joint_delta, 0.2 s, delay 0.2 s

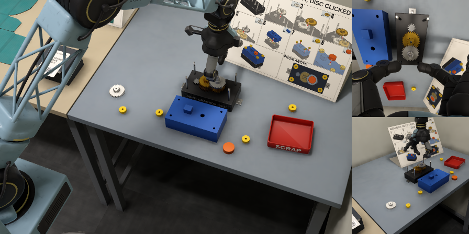R joints 32 40 7 90 -6 51 -22, 715 -332 140, -1 0 -100, 100 0 -1, 34, tips 0 -32 159, 30 124 157, 0 25 160, -30 121 160. Torso joints 484. Base. Camera -259 -683 1291, 52 28 -80, 39 -92 -6

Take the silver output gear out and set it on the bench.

R500503500502499495499496t500504499i500500500m500500501r500505496 B500500500
